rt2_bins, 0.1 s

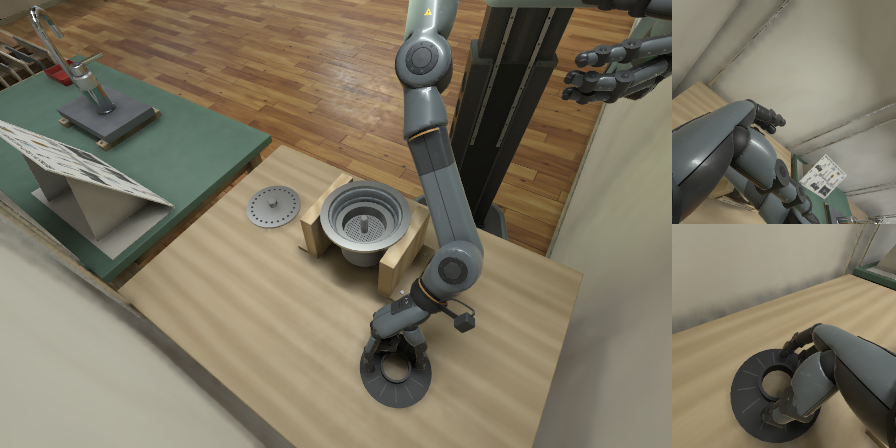R 709 -223 784, 47 13 -87, 14 -99 -7, 50, tips 17 1 124, 28 91 125, 6 44 75, -13 40 67. L 428 -60 1241, -18 -98 -8, -95 16 26, 96, tips 17 13 122, 29 -106 124, 6 -107 125, -18 -107 121. Camera 887 -249 1434, -58 -18 -80, -21 98 -7

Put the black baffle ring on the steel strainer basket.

0 128 128 128 128 128 128 140 128 132 129 127 124 128 128 128 127 128 128 127 128 128 128 128 128 128 0 128 128 128 128 128 128 128 128 128 128 128 128
